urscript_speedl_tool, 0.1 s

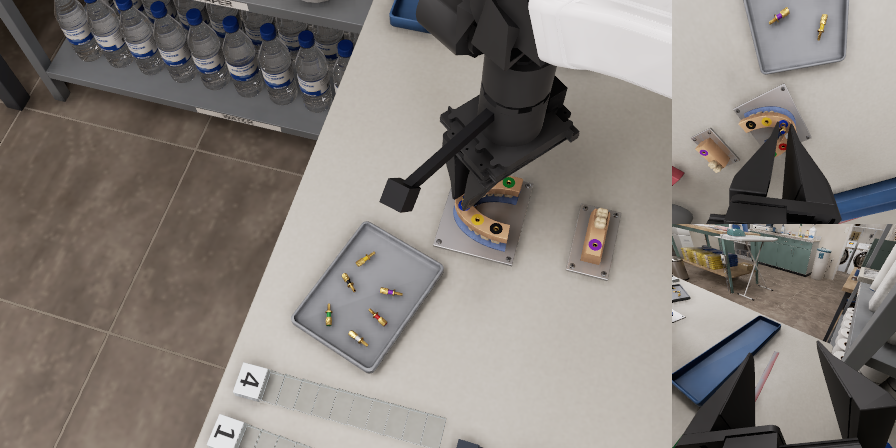R 217 624 750, -96 25 -15, -23 -32 92, 75. L 59 698 388, -1 100 -1, -55 0 84, 12. Camera 747, -8 88 46, 100 9 0

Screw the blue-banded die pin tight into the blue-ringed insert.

speedl(in_tool([0.000, 0.000, 0.000, 0.00, 0.00, 0.00]), a=5) # right
rq_move(0) # right
speedl(in_tool([-0.016, -0.002, 0.000, 0.00, 0.00, -2.06]), a=5) # left
rq_move(213) # left
